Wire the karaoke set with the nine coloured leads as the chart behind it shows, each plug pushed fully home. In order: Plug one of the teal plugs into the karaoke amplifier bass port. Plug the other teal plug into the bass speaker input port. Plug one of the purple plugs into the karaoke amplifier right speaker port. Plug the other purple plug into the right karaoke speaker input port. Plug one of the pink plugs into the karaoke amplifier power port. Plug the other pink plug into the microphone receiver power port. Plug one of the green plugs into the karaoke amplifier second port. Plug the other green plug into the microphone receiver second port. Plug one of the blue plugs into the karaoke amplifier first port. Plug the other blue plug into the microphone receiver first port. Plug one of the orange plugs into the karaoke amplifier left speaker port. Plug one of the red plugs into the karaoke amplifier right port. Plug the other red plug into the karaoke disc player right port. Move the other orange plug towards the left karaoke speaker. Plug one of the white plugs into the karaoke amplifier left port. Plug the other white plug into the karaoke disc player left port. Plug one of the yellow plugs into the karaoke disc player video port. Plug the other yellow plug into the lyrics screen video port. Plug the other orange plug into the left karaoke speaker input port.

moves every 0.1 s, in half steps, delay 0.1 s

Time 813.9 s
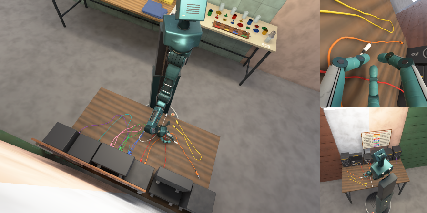C562 R560832352574555462485458410021t500481652i516509652m484509652e540768414

R498506502
hold
hold
R518502497500502500500
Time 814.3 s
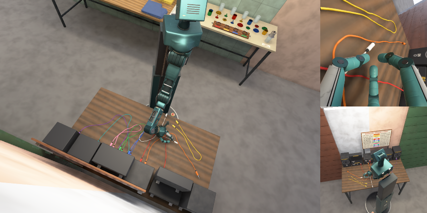C562 R559834352574556463487458410021t500481652i516509652m484509652e539768413

R534504494
R542504494500504500500
R540506494
R534512494500502500500
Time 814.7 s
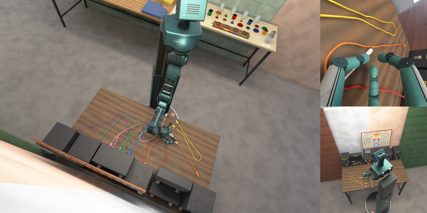C562 R566835351573556462485459410021t500481652i516509652m484509652e541768414

R525518491
R514522493
R506522496
R502518500
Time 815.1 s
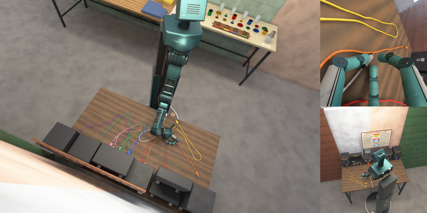C562 R571839350573556461484459410021t500481652i516509652m484509652e543768412

R500510500
R500504500
Rt500499501m500500501
hold
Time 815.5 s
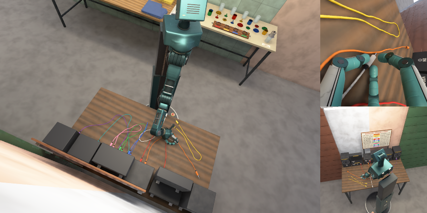C562 R571841350573556461484458410020t500482652i516509652m484509652e542768411

Rt500503500i496498500m503498500
Rt500504500m504498500
Rt500504500i496498500m504498500
Rt500504500i496498500m504498500
Rt500501500i498499499m502499499
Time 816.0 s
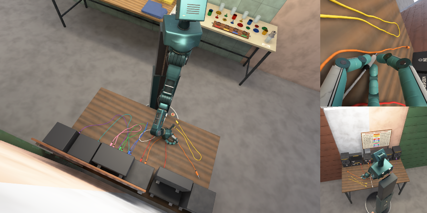C562 R571841350573556461484458410013t500486652i513507652m487507653e542768411

Rt500504498i495497497m506496496
Rt500506496i492496495m509495494
Rt500503498i497498498m505497497
R500498500i501500501m503498499
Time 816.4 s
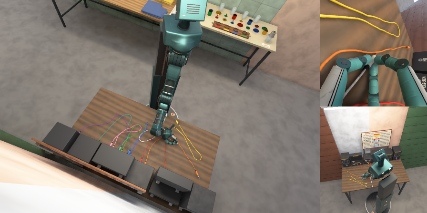C562 R571841350573556461484458410007t500487652i508504650m489507652e542768411

R500492500
R500484500i502501501
R500476498i500500499m504497498
R500470500
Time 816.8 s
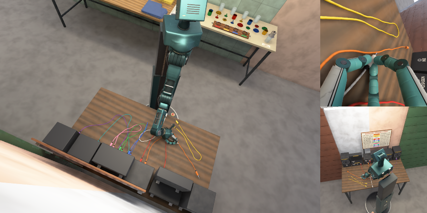C562 R571839349573556461484458410008t500486652i508505650m488507652e542768412

R500466500
R500472500
R502486500
hold
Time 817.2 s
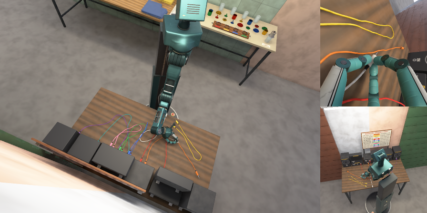C562 R571832349573556461484458410008t500486652i508504649m488507652e544769415

R500500500
hold
R500492498
R502480496
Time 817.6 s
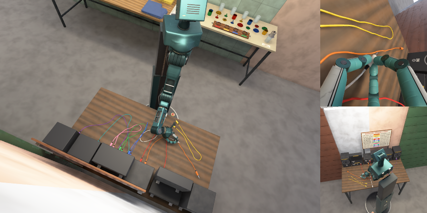C562 R571832350573556461484459410008t500486652i508504649m488507652e544769415

R507466490500504500500
R513458481500508498500
R520458471500512498500
R526462463500514498500
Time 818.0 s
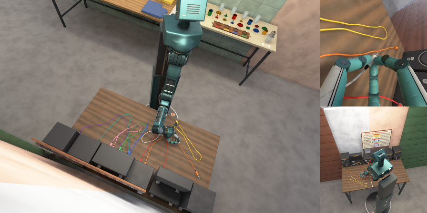C562 R574823345571556457479459411008t500486652i508504649m488507652e545769417

R528468457498516500500
R528476455498518500500
R531482454498520498500
R531484452498520498500
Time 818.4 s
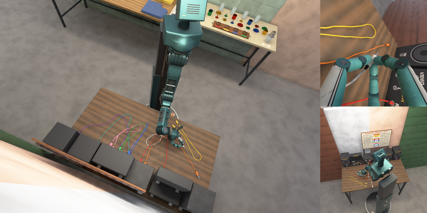C562 R579818337566556449469458415008t500486652i508504649m488507652e546769416

R531486452500518498500
R533490452500518498500i500500501m504497498
R533496452498520498500m504497498
R531498452498520500500t500504499m505497498
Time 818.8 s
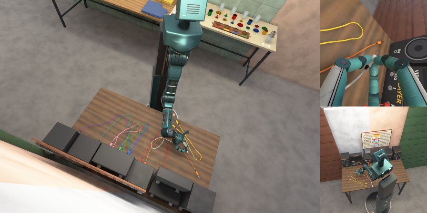C562 R586816326558555440457458420008t500486652i508505650m488507652e548768412

R533498452498520500500i498499499m506496497
R533500452498520500500t500506498i497498498m507495496
R533504450500520498500t500506497i496498498m508495496
R531506450500520498500t500507497i496498498m508494495
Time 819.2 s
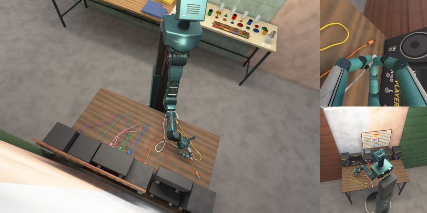C562 R593816315549554431445458428005t500487652i506503649m489506652e551767408

R531506452498518500500t500508496i497498498m509494494
R533508452498518500500m509494494
R530510456500518500500m509494495
R526510463500516500500m509494495
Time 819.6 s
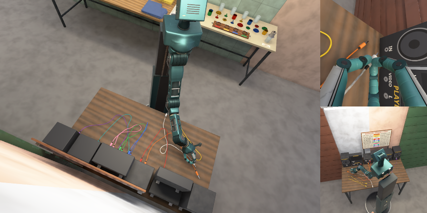C562 R600818303538553424434458438003t500487652i503502647m489506652e556763398

R520510471500512500500
R515508479500508500500
R509504486498506500500t500506497i500500501m507495496
Rt500503498i503502502m504496498
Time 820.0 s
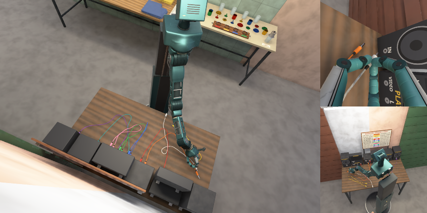C562 R603820298532553422430458442003t500487652i503502647m489506652e559760394

Rt500502499i504503503m503497499
Ri504502502m503497498
Rm503497498
R500500498m503497498
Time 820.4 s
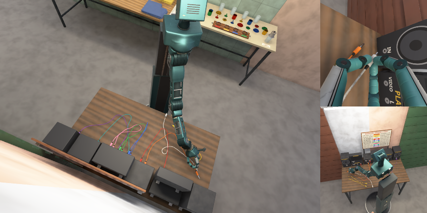C562 R604820298532552421430457443007t500486652i507504650m489507652e559760394

Rm503497498
R500498500m503497498e500508502
Rm503497498e498522506
R500498500m503497498e498532508
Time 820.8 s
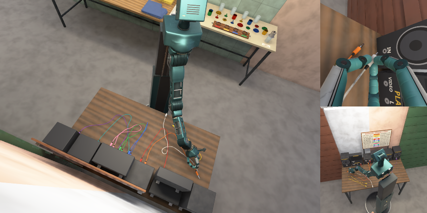C562 R604820297532553421430457443008t500486652i508504650m488507652e559761394

Rm503497498e498536508
Rm503497498e498538508
Rm503497498e498542508
Rm503497498e498544506
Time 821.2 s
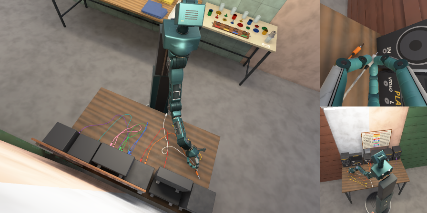C562 R604819297532553421430457443008t500486652i508504650m488507652e558768396

Rm503496498e498544504
Rm503496498e500542504
Rm503496498e500542502
Rm503496498e500542500
